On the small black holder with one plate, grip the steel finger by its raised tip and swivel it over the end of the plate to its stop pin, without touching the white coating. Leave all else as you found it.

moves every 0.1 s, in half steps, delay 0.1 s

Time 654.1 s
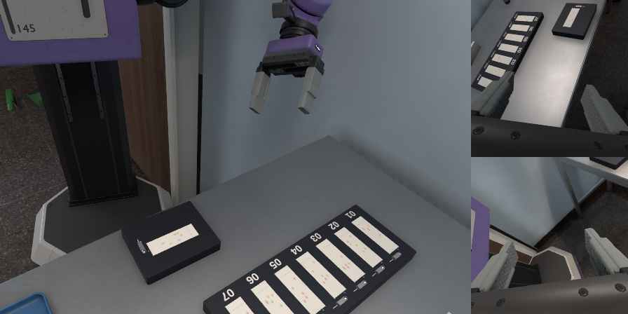C539 R395573377577556529513530406094e284554409 L528584388478563426428541556094e494488464

hold
L500500498
L499502492502496502500
L497508478506492501500e496500488
L495512462512484502500e491500481
L491518445517476504500e488502473
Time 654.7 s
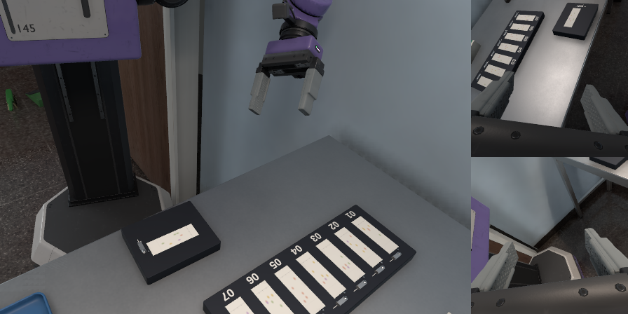C539 R395573377577556529513530406094e284554409 L527585387479564426427540555094e494489463

L484522429521468503500e483502464
L475524417521460503500e480504456
L463524406521454503500e477506451
L448526400517448506500e475508447
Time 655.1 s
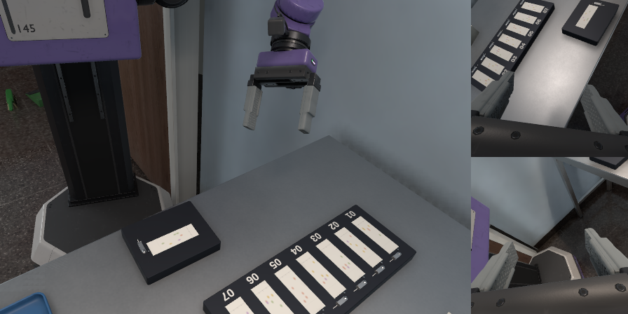C539 R395573377577556529513530406094e284554409 L525588376489571431418533546094e492489458

L434524398513442506500e472512443
L418522398507438505500e468514442
L400518404501436506500e468518442
L384516415493434509500e468520444
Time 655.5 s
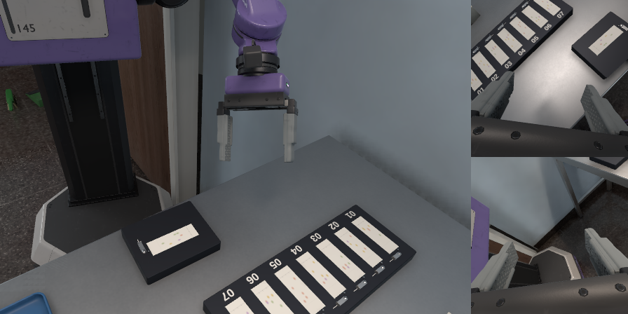C539 R395573376577557529513530406094e284554409 L518592362505577436407527525094e487491448

L373512428487436512500e469522448
L367506443484438514500e471522451
L365502458480442517500e470522454
L369500473478446519500e472522457
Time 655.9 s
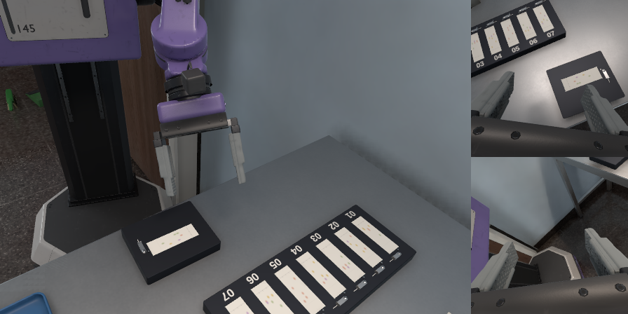C539 R395573376577556529513530406094e284554409 L497595346526575439403521484094e481494439

L379498488478450517500e473520463
L395498498480458517500e478518471
L412498506484466514500e481516476
L434498507487474512500e485512482
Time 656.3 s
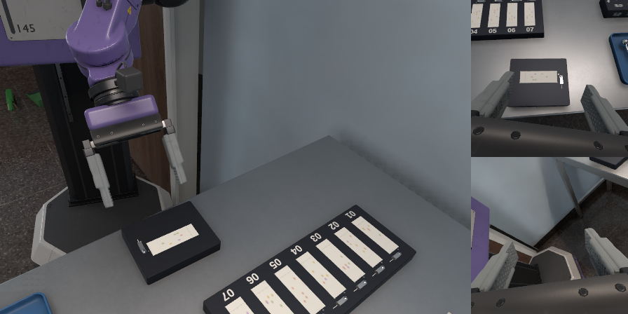C539 R395573376577556529513530406094e284554409 L476595343537571440411508455094e477497432

L456498506493482509500e490508489
L476498503e495504495
Le500502498
hold
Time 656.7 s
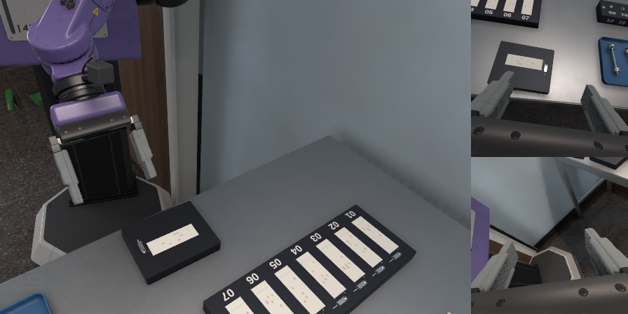C539 R395573376577556529513530406094e284554409 L467595344540570441417501444094e475499430

hold
L511512490498500500460
L524526481498500500460
L536544467500500500460
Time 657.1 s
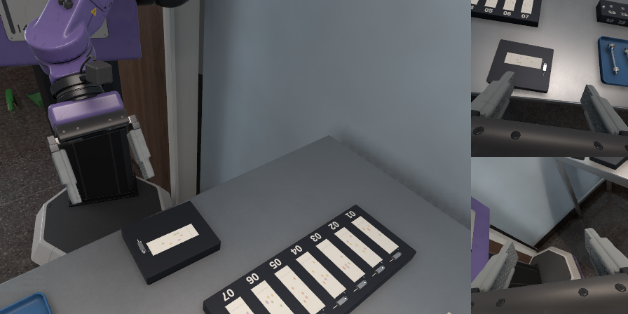C539 R395573377577556529513530406094e284554409 L467595344540570441417500444080e475499430

L545554458500500500464
L541556456
L535548461
L524538469
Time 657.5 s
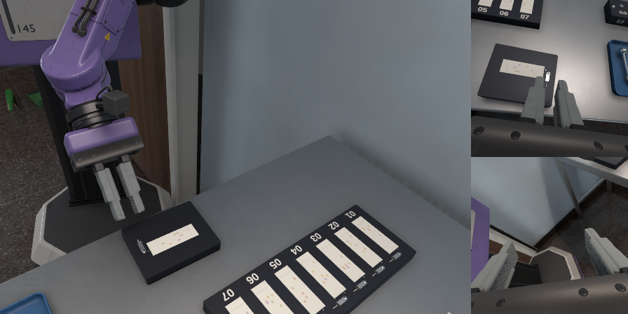C539 R395573376577556529513530406094e284554409 L473603338540570441418500443018e477505424

L517528478
L512518484
L507512491
hold
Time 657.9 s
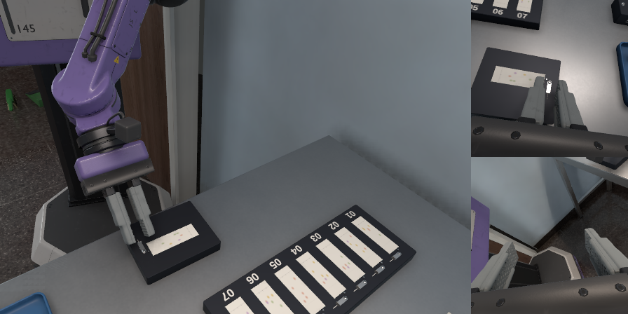C539 R395573376577556529513530406094e284554409 L477609333540570441417500443018e478510420

hold
L500500500
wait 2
L500500500500500500482
hold
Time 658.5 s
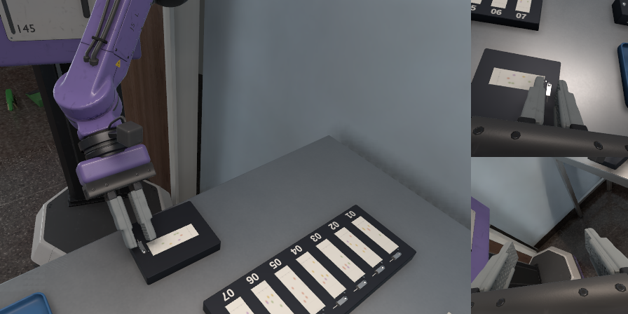C539 R395573376577556529513530406094e284554409 L477609332540570441417500444018e478511419

hold
hold
L500500500500504500500
L500500500500508500500
L500500500500514500500
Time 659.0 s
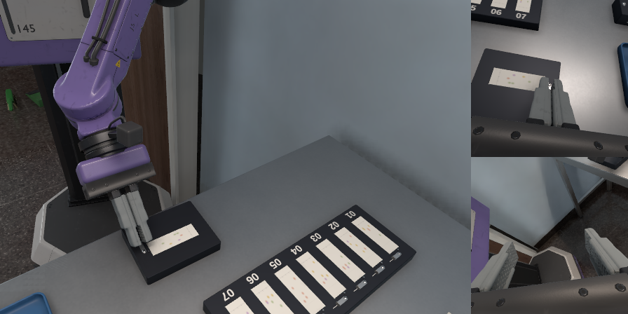C539 R395573376577556529513530406094e284554409 L477609332540570441417500444006e478511419

L502500502500520500500
L502500502500528500500
L504500501500532500500e528490514
L502500502500536500500
